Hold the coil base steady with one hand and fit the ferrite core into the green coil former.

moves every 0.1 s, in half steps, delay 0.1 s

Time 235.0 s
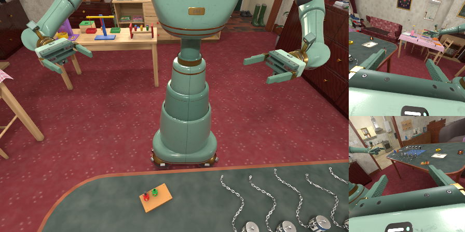C544 R419575391584511446446505416110e404533476 L563575379405507470470502595110e631539459

hold
R500504500 L500504500
R500514500e494508499 L500514500e500516500
R500528500e490520500 L500528500e500532502
R500542500e490532498 L500542500e500544502
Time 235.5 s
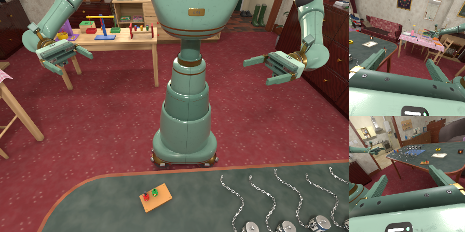C544 R419577391584511446446505416110e404534475 L563577379405507470470502595110e631540459

R500552500e495538493 L500552500e496548497
R500556500e497542491 L500556500e494548497
R500548500e497540495 L500548500e498544498
R500542500e496538499 L500542500e502542500
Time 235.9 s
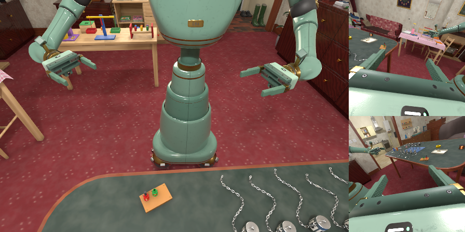C544 R419589391584511446446505416110e402543474 L563589379405507470470502595110e630552458

R500540502e496538501 L500540500e502542500
R500544502e498538500 L500544502e500544500
R500542500e498538498 L500542502e502542500
R500542500e498538498 L500542500e502542500
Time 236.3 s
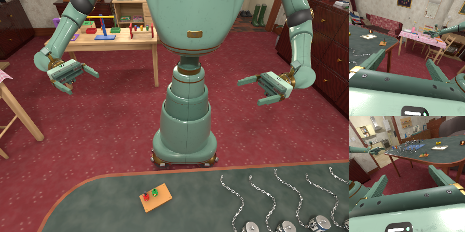C544 R419597391584511446446505416110e402549474 L563597379405507470470502595110e631559458

R500540500e496536499 L500540500e502542498
R500542500e496538499 L500542500e502544500
R500536500e495536503 L500536500e506542501
R500524500e495528505 L502524500e508534503
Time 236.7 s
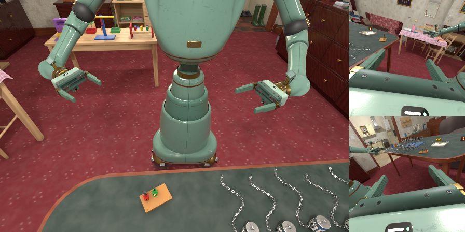C544 R419606391584511446446505416110e401557473 L563606379405507470470502595110e631568458

hold
hold
hold
hold
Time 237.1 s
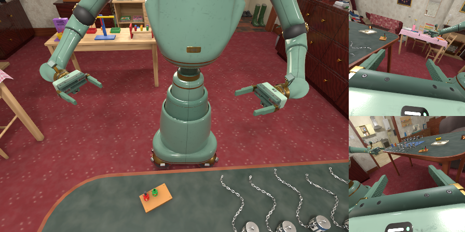C544 R419608391584511446446505416110e401561474 L563607379405507470470502595110e632572459

hold
R513500480503502505460 L488500486503498496464
R529498458507504509460 L475498469504498490500
R543498436512504514460 L461498453506498487500
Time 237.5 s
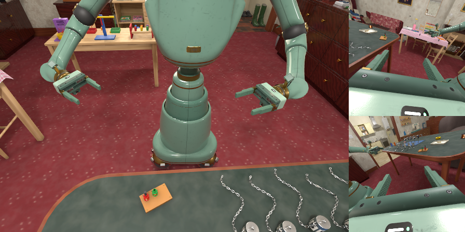C544 R421608388583514446445505417074e401561474 L562607377405509469469501595078e632572458

R553498422515504517460 L453498442509496483500
R557498412515506519473 L448498437509494481500
R557498412515508521500 L448498437507494481500
R557498412515508521500 L448498437507494481500
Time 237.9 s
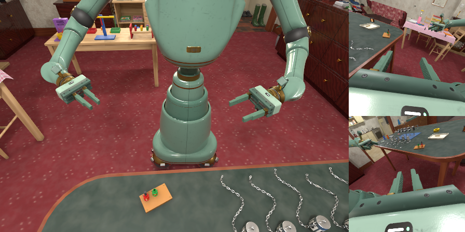C544 R433607369578531446441507420022e400562466 L550607364408523468467500594074e629573445

R557496412515508521500 L450498437509492481500
R557498412515508521500 L450500437510492479500
R557498412515508521500 L447500439510494479500
R557498412515508521500 L447500439509494481500
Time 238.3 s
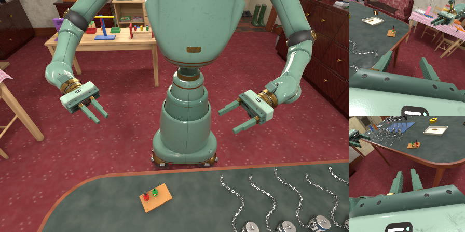C544 R444607353571545446437507423022e399561455 L540607352413536466463499593074e626572434

R557498414515508521500e519500408 L447502439509494481500
R557500414515508521500 L447502439509494481500
R557504414515510521500 L447504439509494481500
R557504414515510521500 L447504441507492481500
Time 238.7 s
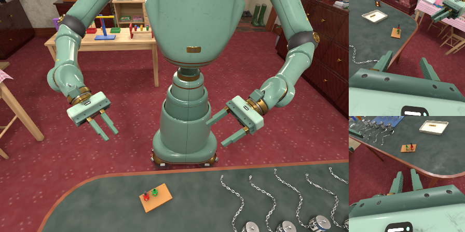C544 R456608335561560448432506427022e403561435 L529607339420549466459498591074e618568417

R559504414515508521500 L447506443508492479500
R559506414515508521500 L444508444508494479500
R556510418515508521500 L444512444509494481500
R551512427513508518500 L449514453509494483500
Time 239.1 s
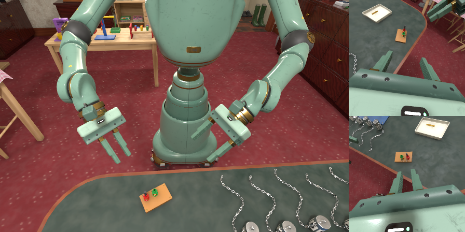C544 R470609315547575453427503432022e420560409 L516609326430563465455499589074e599562401

R545512438510508516500 L456514462507494485500
R534514455508506513500 L468514474504496488500
R523512469506504511500 L476512486503496492500
R511508486 L489508494
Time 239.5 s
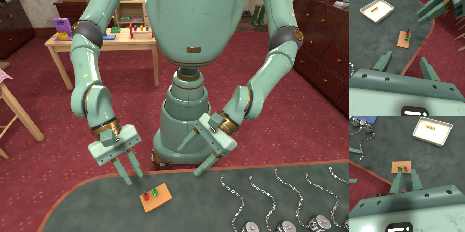C544 R477612305539581456424501435022e431557399 L509612320436569466452499588074e588559395

L496502499
R500500502
hold
L500500500
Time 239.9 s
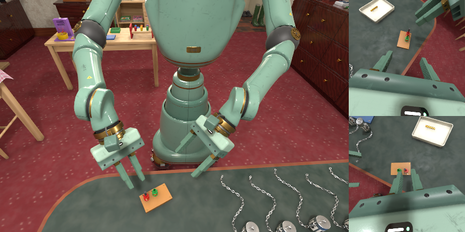C544 R477613304537582456424500435022e435556396 L508613319437570466451500587074e585558395

hold
R500498500
L500496502e504508501
Le508514499
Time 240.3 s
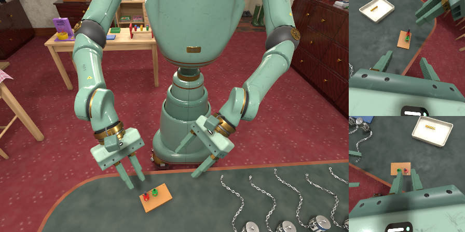C544 R477612304537582456424500435022e435556396 L507612319437570466452500587074e585558395

R500498500e488518500 Le513518496
Re486520500 Le517518493
Re480524497 Le520522489
R500496500e478526496 L500496500e520524487
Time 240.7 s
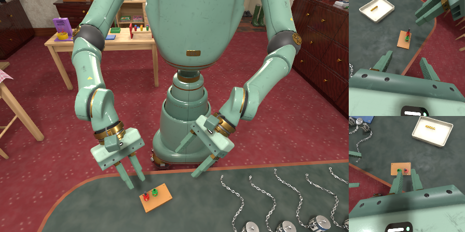C544 R477612304537582456424500435022e433559396 L508613319437570466451499587074e587561394

Re477528494 L500496500e523528486
Re477528492 Le523530486
Re477530492 Le521530483
Re477530490 Le521530483
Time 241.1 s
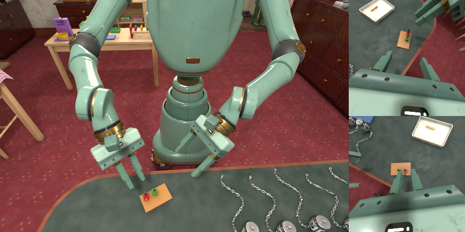C544 R477612304537582456424500436022e427566394 L508612319437570465451500587074e593569390

Re479530490 Le519530481
Re480530489 Le517530481
Re482530489 Le515530480
Re482528487 Le515530480
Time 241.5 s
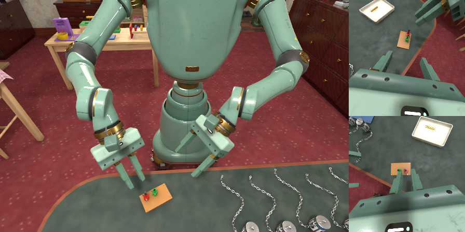C544 R477612304537582456424500436022e423572392 L508613319437570465451500587074e597575386

Re482530487 Le513530480
Re484526487 Le511526482
Re487522490 Le509522483
R500500500e491518490 L498500502e506518487
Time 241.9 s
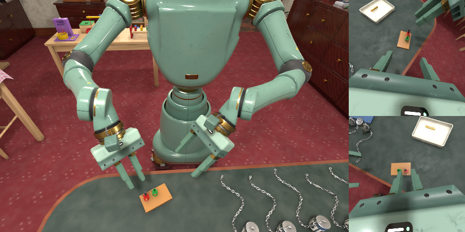C544 R477612304537582456424500436022e420578390 L508612319437570465451500587074e600581383

Re493516493 Le504514488
hold
Re496506497 L502500500e503506496
hold
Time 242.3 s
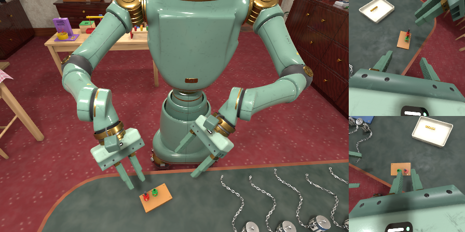C544 R477612304537582456424500435022e419580389 L508612319437570465451500587074e601583381

hold
hold
hold
R502500502 L476512474
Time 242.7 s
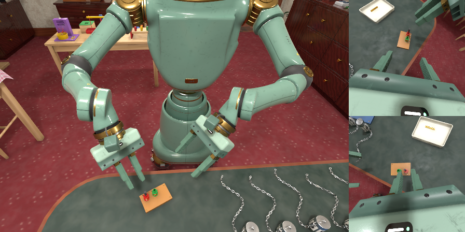C544 R477612304537582456424500435022e419580388 L508613319437570465451500587074e601583381

R504498503 L456524448
R504498503 L452532449
R504496503 L465534466
L481522483
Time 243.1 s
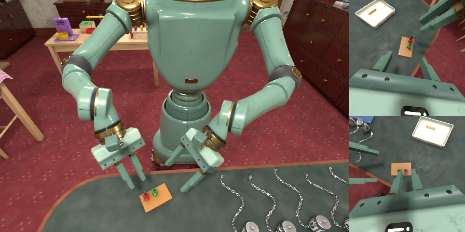C544 R478612304537582456424500436022e419580388 L499619310437570466452499588074e587583378

hold
hold
hold
hold
hold
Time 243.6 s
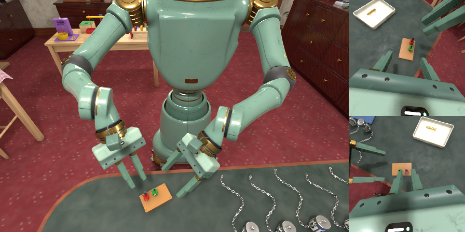C544 R478612304537582456424500435022e419580388 L498620309437570465451500587074e586583378

R509514495 L492512497498500500500
R516526490 L485526493498502498500
R520536487 L479538492498502498500
R516536488 L483540493
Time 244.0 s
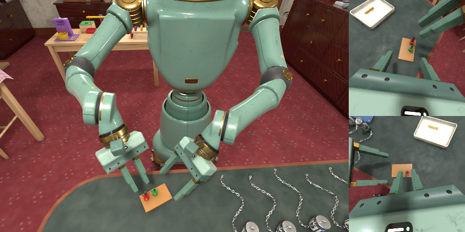C544 R480616303537582456424500435022e421581388 L496623308438570465452501588074e583583378

R513532494 L486534498
R509526497 L492526499
R504516499 L496516497
R502510498 L498510500
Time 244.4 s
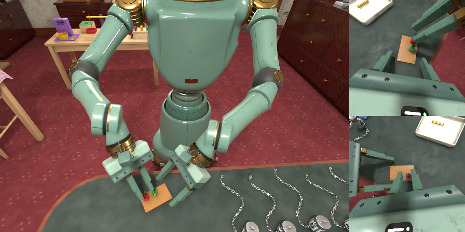C544 R483622301537582456424500435022e424584387 L494630307438570465452501588074e578585379

hold
hold
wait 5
R500496502
hold
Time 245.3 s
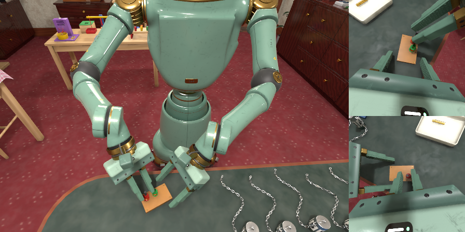C544 R483623301537582456424500435022e425584387 L493631307438570465452501588074e577586379

hold
hold
R500500502500500500478 L500498502498500500460
L500498502498500500460
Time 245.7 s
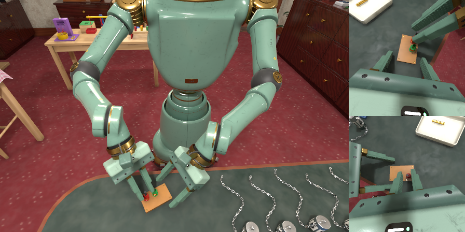C544 R483623301537582456424500435022e425584387 L493631307438570465452501588074e577586379

L502498502500500500460
R500498500 L502498500500500500490
R500494500 L500500500500500500490
R498488500 L500500502500500500490
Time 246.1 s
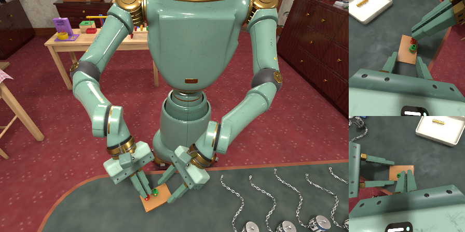C544 R483623301537582456424500435004e425584387 L493631307438570465452502588049e577586379

R498480500
R500470500
R500464500
R500466500
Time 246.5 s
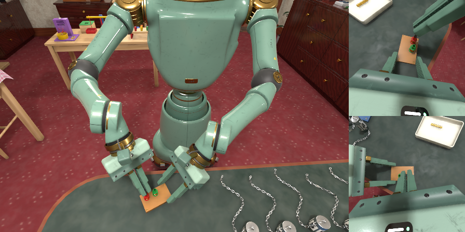C544 R483617301537582456424500435004e424582386 L493631307438570465452502588049e577586379

R504476503503500496500
R513484506510500489500
R521494510515500484500
R522504512517500481500
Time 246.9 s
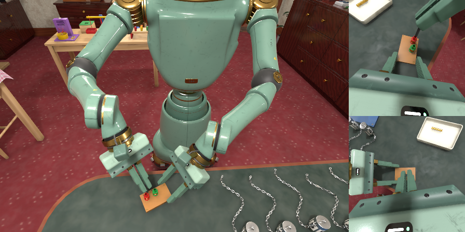C544 R485614302542582461424509436004e425580385 L493631307438570465452502588049e577586379

R516510511515500482500
R509508506508500487500
R506504503503500494500
hold
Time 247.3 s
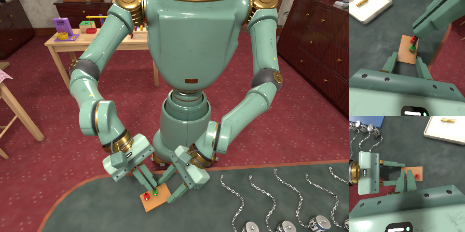C544 R487616303550580467425521437004e426582385 L493631307438570465452502588049e577586380

hold
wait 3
R502504502
R501508504
R500508502
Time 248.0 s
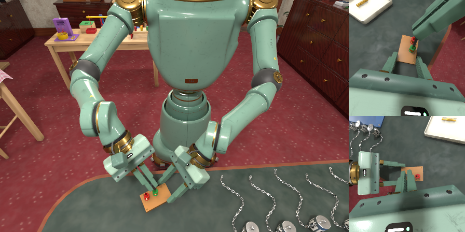C544 R488617304550580467425520437004e426583385 L493631307438570465452502588049e577586379

hold
R496504499
R496504499500500502500
R500502500492500509500
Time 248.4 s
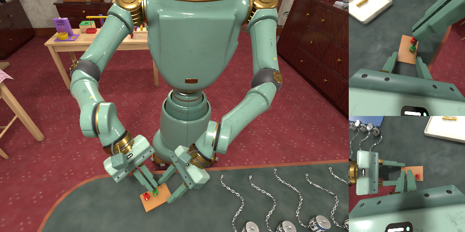C544 R487617304550580467425521437004e426583385 L493631307438570465452502588049e577586379

R504502503485500518500
R505504505480500523500
R507504507482500521500
R505502505490500513500
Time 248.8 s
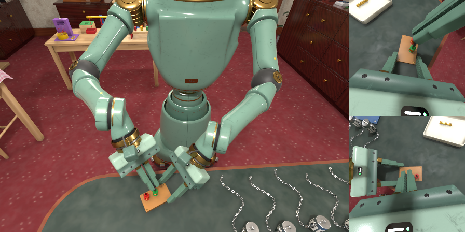C544 R488618304540582458424505436004e425583386 L493631307438570465452502588049e577586380

R504500503497498504500
hold
R500498502
R500498502
R500506502
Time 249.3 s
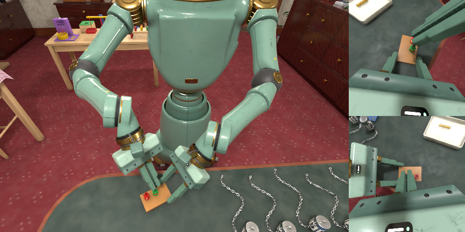C544 R489618305537582456424500435004e425583386 L493631307438570465452502588049e577586380

R500514502
R500518502
R500518502
R500518500
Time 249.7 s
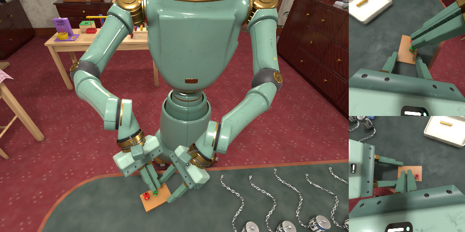C544 R489621305537582457424500435004e425584387 L493631307438570465452502588049e577586380

R500516502
R500508502
hold
hold
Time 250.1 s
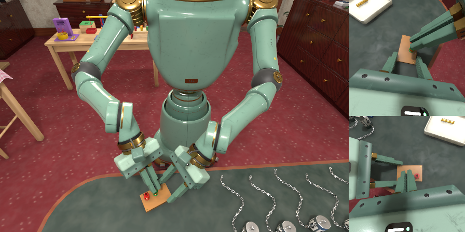C544 R489623305538582456424500435004e425585387 L493631307438570465452502588049e577586380

R500502500
R500500500
hold
hold
R500500502500500500514 L500500500500500500525
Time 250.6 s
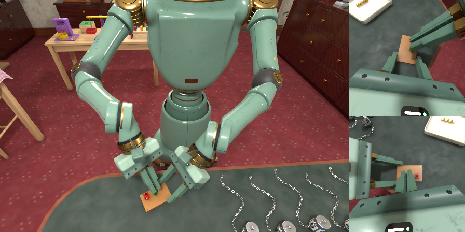C544 R489623305538582457424500435004e426585387 L493631307438570465452502588049e577586380

hold
hold
hold
R500486502 L501488504
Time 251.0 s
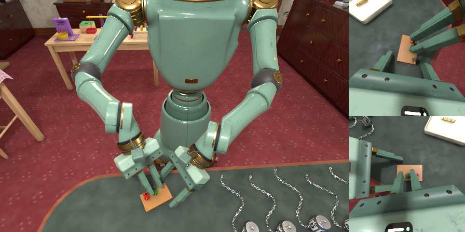C544 R489623305538582457424500435018e425585387 L493631307438570465452502588074e577586380

R495466505 L507468507
R490440513 L518442511
R484418522e472472499 L530422517
R480414525 L535420520
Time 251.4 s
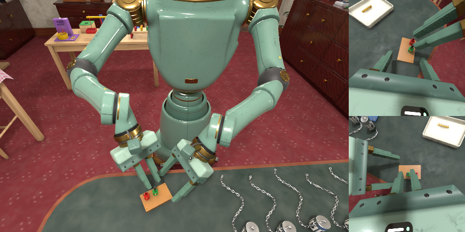C544 R487612307537582456424500435018e421581387 L497621309438570464452502588074e585583378

R479424527 L535430522
R482438521 L529444519
R487454518500500500500 L524458516
R492472513 L516474511
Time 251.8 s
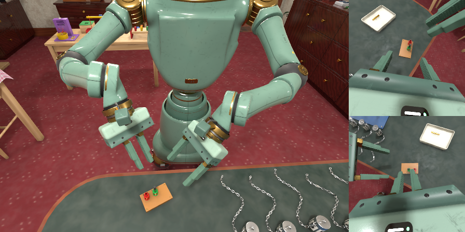C544 R483599312537582456424500435018e416575388 L503609313438570464452502588074e595579377

hold
R498496502
hold
hold
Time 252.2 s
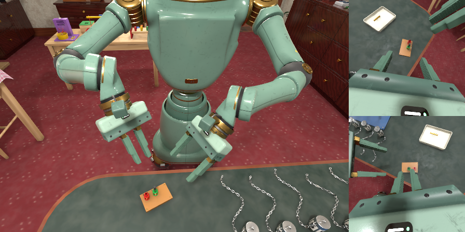C544 R482598312537582456424500435018e415574388 L504608313438570465452502588074e596579377

hold
hold
hold
hold
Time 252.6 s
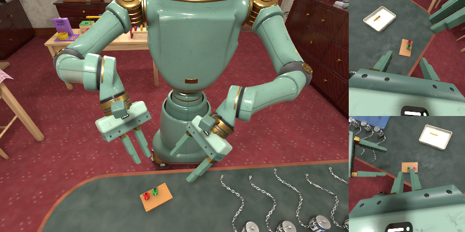C544 R482598312537582456424500435018e415574388 L504608313438570465452502588074e596579377

hold
hold
hold
hold
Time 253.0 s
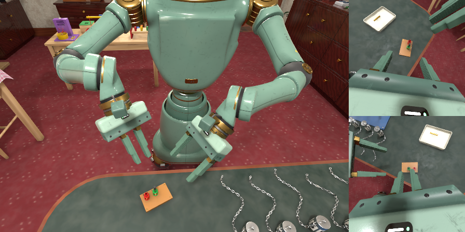C544 R482598312537582456424500435018e415574388 L504608313438570465452502588074e596579377

done
